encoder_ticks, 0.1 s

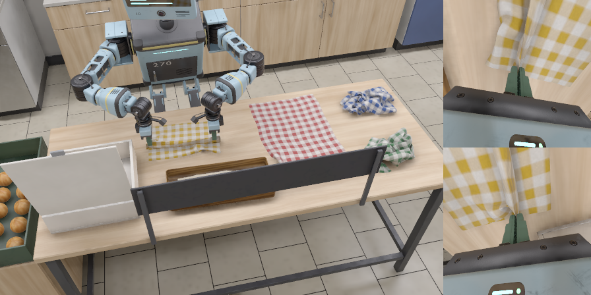R joints 117 34 -90 92 88 -88 -27, 555 -168 45, 1 2 -100, 100 -9 0, 2. L joints 120 24 -94 80 90 -87 -40, 587 127 46, 0 0 -100, -100 8 0, 2. Torso joints 365. Base. Camera 1962 -65 1386, -69 11 -71, 19 98 -3
3379,2437,1028,3090,3046,1050,1737,2,3412,2324,983,2953,3076,1063,1598,2,365,0,0,2048

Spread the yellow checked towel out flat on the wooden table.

3369,2433,1024,3082,3036,1059,1736,0,3404,2321,973,2939,3075,1079,1583,0,365,0,0,2048
